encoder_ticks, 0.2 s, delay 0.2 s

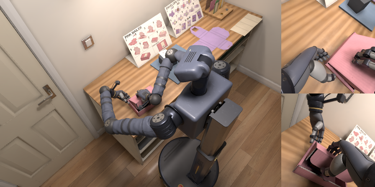R joints 79 -1 -114 109 29 -100 125, 436 68 932, 24 -2 -97, 96 -11 24, 61, tips 14 10 124, 21 85 125, 4 86 125, -12 83 121, -27 83 110. L joints 58 30 -69 63 98 -76 5, 528 123 892, -70 -24 -67, -66 56 50, 58, tips 15 -10 124, 21 -83 125, 4 -83 126, -12 -84 121, -27 -86 109. Torso joints 769. Base. Camera -248 535 2184, 48 -33 -82, -68 -73 -11
2952,2041,748,3288,2374,906,3470,61,14,10,124,21,85,125,4,86,125,-12,83,121,-27,83,110,2712,2392,1267,2766,3160,1184,2108,58,15,-10,124,21,-83,125,4,-83,126,-12,-84,121,-27,-86,109,769,0,0,2048

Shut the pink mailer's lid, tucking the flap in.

2929,2027,716,3278,2335,888,3494,62,14,9,124,21,85,125,3,86,125,-12,83,121,-27,83,109,2709,2395,1266,2775,3158,1187,2114,58,15,-10,124,21,-83,125,4,-83,126,-13,-84,121,-27,-86,109,769,0,0,2048
